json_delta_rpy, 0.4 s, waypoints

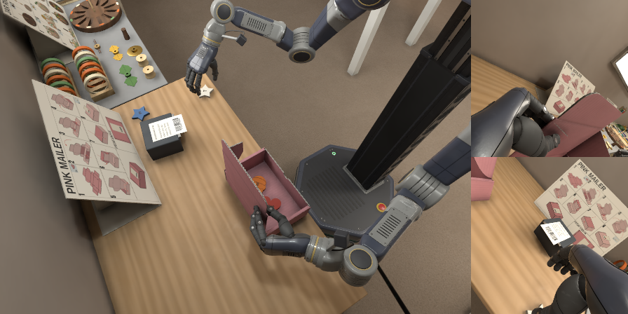R 500 -421 107, 6 2 -100, 94 33 6, 73, tips 15 3 125, 21 90 126, 4 91 125, -12 91 122, -27 91 108. L 603 76 183, -2 -99 -17, -100 2 0, 3, tips 14 -29 124, 21 -47 125, 4 -47 125, -12 -47 121, -28 -49 109. Base. Camera 728 247 832, -21 -44 -87, -87 50 -5

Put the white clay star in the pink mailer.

{"right": {"position": {"x": 1.5, "y": -67.2, "z": -2.2}, "rotation": {"roll": -0.8, "pitch": 3.3, "yaw": 3.7}, "thumb": {"thumb_x": 0.0, "thumb_y": -0.5, "thumb_z": 0.0}, "index": {"index_x": 0.0, "index_y": 0.8, "index_z": -0.1}, "middle": {"middle_x": 0.0, "middle_y": 0.2, "middle_z": 0.0}, "ring": {"ring_x": 0.0, "ring_y": 0.1, "ring_z": 0.0}, "little": {"little_x": -0.3, "little_y": 1.6, "little_z": -0.2}}, "left": {"position": {"x": 0.0, "y": -1.1, "z": -0.8}, "grip": 0.00, "thumb": {"thumb_x": -2.7, "thumb_y": -14.1, "thumb_z": -4.0}, "index": {"index_x": -0.6, "index_y": 4.9, "index_z": -1.2}, "middle": {"middle_x": 0.9, "middle_y": 7.8, "middle_z": -4.6}, "ring": {"ring_x": -0.3, "ring_y": 1.2, "ring_z": -0.6}, "little": {"little_x": -0.1, "little_y": 0.1, "little_z": 0.0}}}
